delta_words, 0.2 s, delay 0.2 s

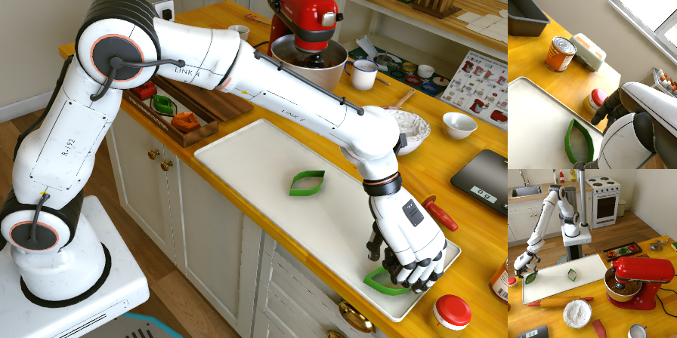R 319 682 486, -2 100 0, 69 2 -72, 49, tips 21 18 177, 21 114 178, 9 62 105, -14 57 94, -30 55 85. Base. Camera 1649, 4 67 74, 100 -6 0

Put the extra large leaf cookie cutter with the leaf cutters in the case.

R right 2 down 3 tipright 1 open 1t500500500i500500500m500500500r500500499l500500500 B500500500
